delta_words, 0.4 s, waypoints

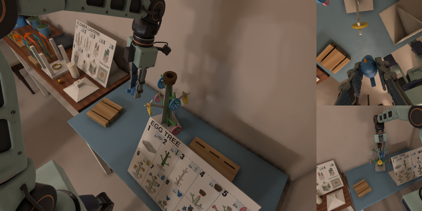R -82 449 460, -21 97 -11, 49 1 -87, 29. Base. Camera 780, 1 76 65, 100 -1 0

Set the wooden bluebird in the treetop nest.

R right 32 up 35 away 15 cw 26 close 29 B500500500
